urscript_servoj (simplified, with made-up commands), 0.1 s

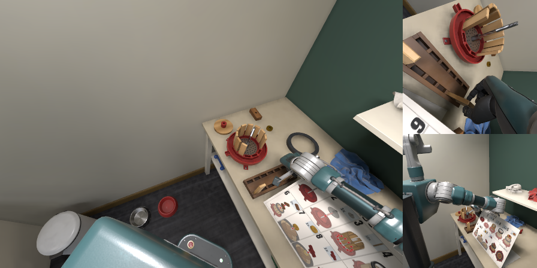R joints 52 52 -82 101 29 -61 15, 533 -237 109, 8 -55 -83, 78 56 -29, 4, tips 15 34 124, 15 62 125, 7 44 75, -10 40 66, -21 39 59. Torso joints 848. Base. Camera 122 24 762, 56 23 -80, 39 -92 0
servoj([0.9034, 0.9090, -1.4242, 1.7610, 0.5050, -1.0615, 0.2641])
rq_move(245)
set_thumb([0.015, 0.034, 0.124])
set_index([0.015, 0.062, 0.125])
set_middle([0.007, 0.044, 0.075])
set_ring([-0.010, 0.040, 0.066])
set_little([-0.021, 0.039, 0.059])
set_torso([0.848])
set_base([0.000, 0.000, 0.0000])

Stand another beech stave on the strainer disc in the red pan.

rq_move(255)
set_thumb([0.015, 0.038, 0.124])
set_index([0.015, 0.058, 0.125])
set_little([-0.021, 0.040, 0.059])
set_base([0.000, 0.000, 0.0001])
